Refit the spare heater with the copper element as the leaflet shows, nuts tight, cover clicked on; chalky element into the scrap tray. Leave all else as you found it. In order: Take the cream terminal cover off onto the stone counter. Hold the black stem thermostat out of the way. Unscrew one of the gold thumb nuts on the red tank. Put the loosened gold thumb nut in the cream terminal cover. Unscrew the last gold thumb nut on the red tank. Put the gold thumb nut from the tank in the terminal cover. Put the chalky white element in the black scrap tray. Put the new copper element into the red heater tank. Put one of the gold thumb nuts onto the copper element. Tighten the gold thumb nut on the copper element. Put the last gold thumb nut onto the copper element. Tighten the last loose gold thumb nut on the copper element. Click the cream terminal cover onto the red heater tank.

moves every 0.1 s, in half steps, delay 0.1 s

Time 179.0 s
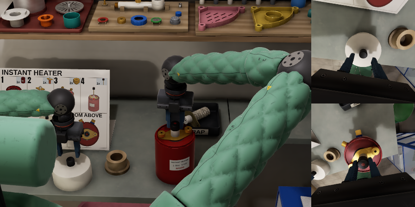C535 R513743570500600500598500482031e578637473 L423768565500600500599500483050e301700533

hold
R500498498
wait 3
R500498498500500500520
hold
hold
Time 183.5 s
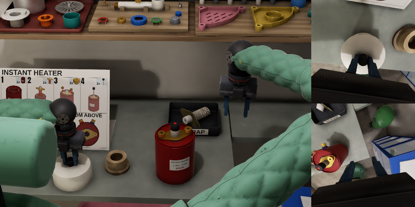C535 R561728565500600500598500483051e597641447 L423777565500600500598500483027e302705534

R496498499
R496496499
hold
hold
hold
L498472498
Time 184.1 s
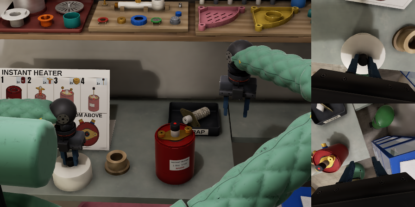C535 R560729566500600500598500483051e597641447 L423777565500600500598500483027e302705534

L502442498
L520414499
L544406499
Re493506521 L571406504e572460536
L590416505e593460541
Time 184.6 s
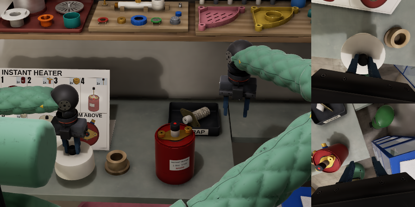C535 R560728565500600500598500483051e597641447 L428762566500600500598500482027e305699536

L600420503
L599422501
L595422502
L594422504
L596424504
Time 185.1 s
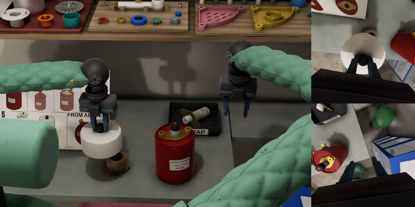C535 R560729566500600500598500483051e597642447 L454741567500600500598500483027e329688545

L598424504
L604430503e613466513
L606434502
L612452504
L616470505
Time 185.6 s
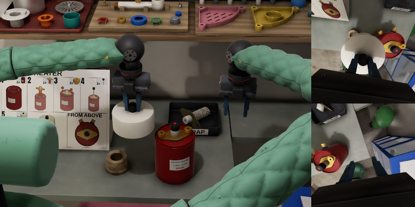C535 R560728566500600500598500483051e597641447 L482722569500600499598500483027e357677549

L614484505
L602496503
L573520501
L538542500
L512552500
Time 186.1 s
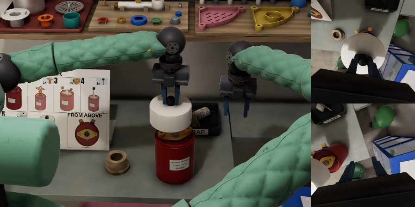C535 R561729566500600500598500483051e597641447 L510720570500600499598500482027e385676547

L502546500
L498528498
hold
hold
hold
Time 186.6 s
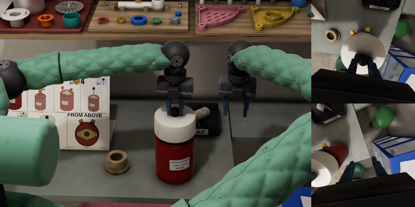C535 R560729566500600500598500483051e597641447 L513730570500600500598500482027e387681548

hold
hold
L494496499
L492496499
hold
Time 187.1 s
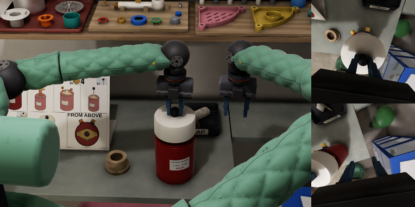C535 R560729566500600500598500483051e597641447 L512730570500600500598500483027e387681548

L496496499
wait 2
L500504498
L500512498
L500514498
L498512498
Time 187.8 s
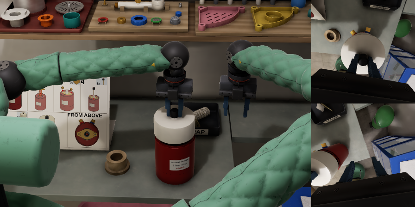C535 R560729566500600500598500483051e597641447 L512732571500600500598500483027e387682548

L498510498
L498506498
L497502496
hold
L498504498
hold
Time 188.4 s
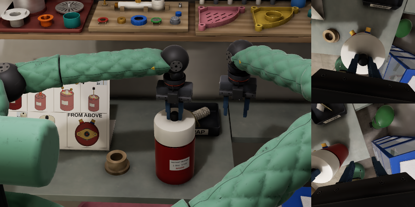C535 R560729566500600500598500483051e597641447 L512735571501600500598499483027e387684548

hold
L497498496
L497494496
L499494496
L499494496
L499496496
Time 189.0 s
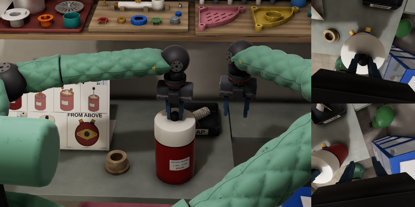C535 R560729566500600500598500483051e597641447 L513735570500600500598500482027e387684548

L497500496
L498502498
L498502498500500500500
hold
hold
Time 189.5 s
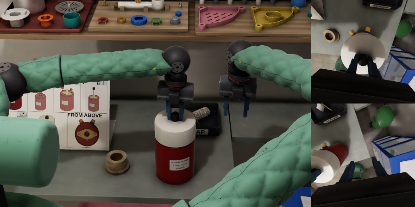C535 R560728565500600500598500483051e597641447 L513735570500600501598501482027e387683548

hold
L496498499
L496494501
L496492501
L496494501
L496498499
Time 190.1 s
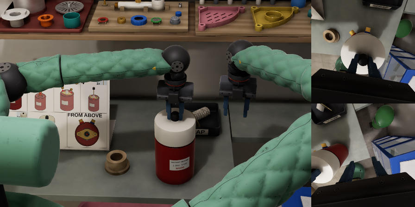C535 R560729566500600500598500483051e597641447 L513735571500600500598500482027e387684548

L497500496
L497502496
L498504498
hold
hold
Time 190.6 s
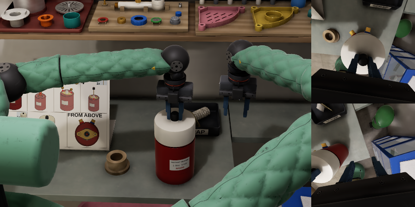C535 R560728565500600500598500483051e597641447 L512735571501600500598499483027e387684548

L498498498
L498494498
L499494496
hold
L499498496
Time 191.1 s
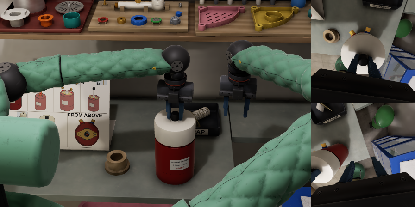C535 R560729566500600500598500483051e597641447 L513735571500600500598500482027e387684548

L497500496
L497502496
L498502498
hold
hold
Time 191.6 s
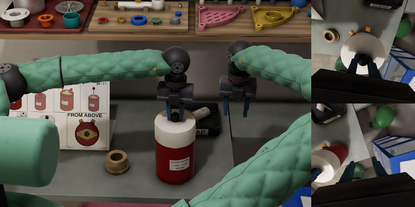C535 R560729566500600500598500483051e597641447 L513736570500600500598500482027e387684548

hold
hold
hold
L499494496
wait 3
L497504496
L497512496
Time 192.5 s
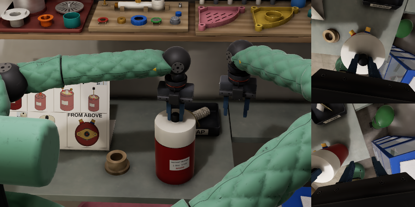C535 R560729566500600500598500483051e597641447 L513736570499600500598501482027e388684548

L500516498
L500522498
hold
hold
L499508496
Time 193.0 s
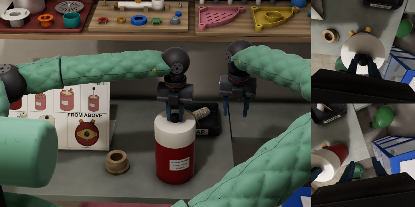C535 R560728565500600500598500483051e597641447 L513736570500600500598500483027e388685548

L499498496
L499496496
L499494496
hold
hold
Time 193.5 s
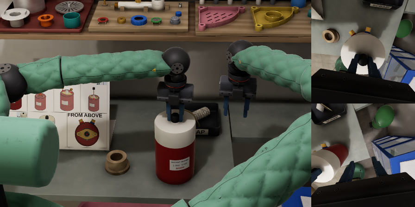C535 R560729566500600500598500483051e597641447 L513736570500600500598500483027e387684548

L497494496
hold
hold
L497494496
L495496497
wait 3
L497496496500500500528
hold
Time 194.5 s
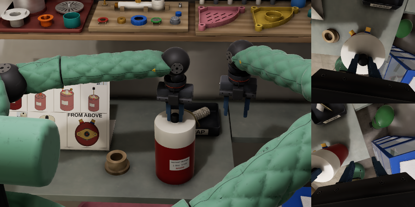C535 R560729566500600500598500483051e597641447 L513736570500600500598500483027e387684548

hold
hold
hold
L498480500
L500452498
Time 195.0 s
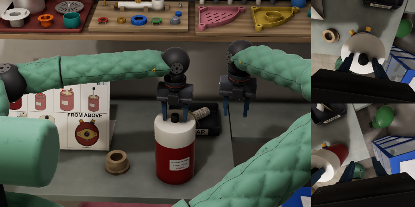C535 R560729565500600500598500483051e597641447 L512736570500600500598500483055e387684548

L486438502
L463444508
L428456517
L395468528
L376476535
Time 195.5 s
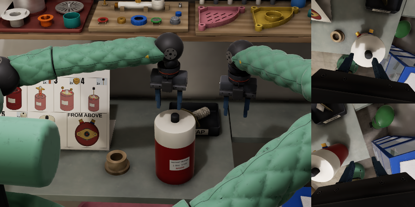C535 R560729565500600500598500483051e597641447 L505724572500600501598500483055e380678548

L370478536
L393482526
L420484518
L455490509
L481494505
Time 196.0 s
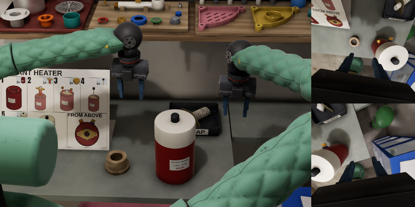C535 R560728566500600500598500483051e597641447 L476719580500600500598500482055e354678549

hold
hold
hold
L495496497
hold
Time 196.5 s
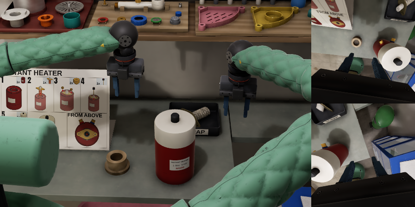C535 R560729566500600500598500483051e597641447 L474719581500600500598500483055e352678548

hold
hold
hold
hold
hold
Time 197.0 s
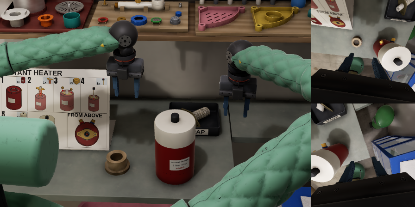C535 R560729566500600500598500483051e597641447 L474719581500600500598500483055e352677548

hold
hold
hold
hold
hold
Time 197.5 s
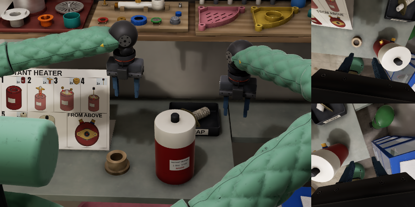C535 R560729566500600500598500483051e597641447 L474719581500600500598500483055e352678548

done
